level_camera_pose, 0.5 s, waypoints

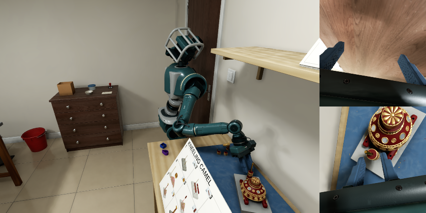R 409 627 639, 26 86 -43, -87 2 -49, 32. L 243 325 1813, 77 55 32, 37 3 -93, 110. Base. Camera 733, -1 41 91, 100 3 0
R602657410526586457413502451032 L561581703577555532537503407110 B500500500

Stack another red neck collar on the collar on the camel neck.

R598654430542585468437502422036
